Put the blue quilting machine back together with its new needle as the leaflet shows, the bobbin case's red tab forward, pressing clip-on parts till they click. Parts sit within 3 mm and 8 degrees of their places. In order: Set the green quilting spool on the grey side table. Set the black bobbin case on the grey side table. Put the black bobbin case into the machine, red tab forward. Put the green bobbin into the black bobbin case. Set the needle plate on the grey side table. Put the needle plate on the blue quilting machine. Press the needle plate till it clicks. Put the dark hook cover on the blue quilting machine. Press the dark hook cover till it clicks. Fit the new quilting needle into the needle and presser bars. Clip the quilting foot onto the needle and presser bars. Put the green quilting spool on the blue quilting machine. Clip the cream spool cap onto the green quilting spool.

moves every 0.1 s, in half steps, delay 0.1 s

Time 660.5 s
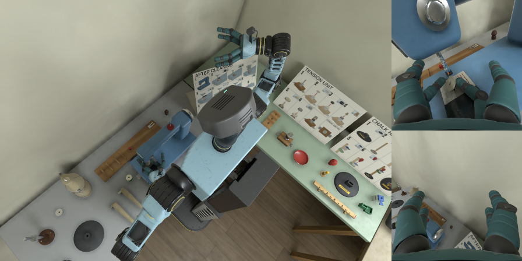C566 R546666405405528513510490599112t519434631i519566631m481566631r481434631e621722411 L479799330459526587590528534112t519566631i519434631m481470631r481505630e469738231

hold
Li500498499m500502500
Li500496499
hold
Li500496498
Li500497498m500502500
hold
Li500497498
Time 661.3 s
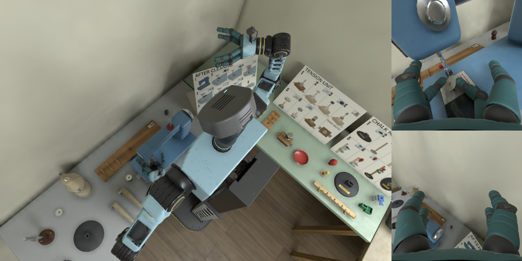C566 R546666405405528513510490599112t519434631i519566631m481566631r481434631e621722411 L479799330459526587590528534112t519566631i519429629m481472631r481505630e469738231

hold
Lm500502500
hold
hold
Lm500502500
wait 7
Lm500501501
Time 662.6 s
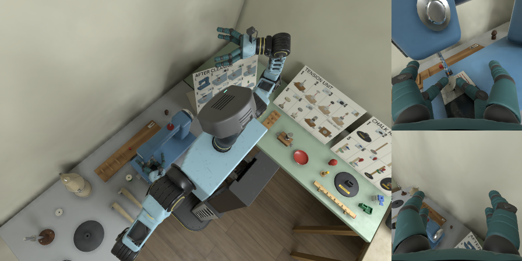C566 R546666405405528513510490599112t519434631i519566631m481566631r481434631e621722411 L479799330459526587590528534112t519566631i519426627m481477631r481505630e469738231

hold
Lm500502500
Lm500503500
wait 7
Lr500500499
hold
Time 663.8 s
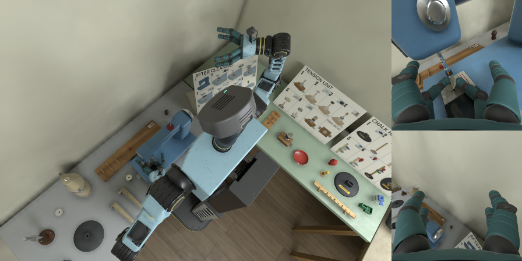C566 R546666405405528513510490599112t519434631i519566631m481566631r481434631e621722411 L479799330459526587590528534112t519566631i519426627m481479631r481505630e469738231

hold
hold
Lr500499500
hold
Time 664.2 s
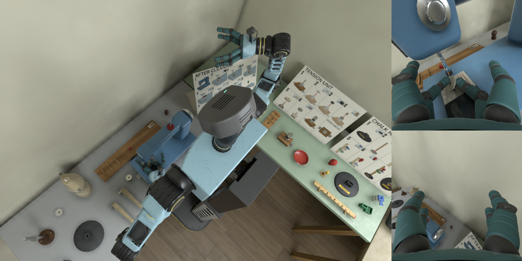C566 R546666405405528513510490599112t519434631i519566631m481566631r481434631e621722411 L479799330459526587590528534112t519566631i519426627m481479631r481506629e469738231

hold
hold
Lr500498500
L502500499
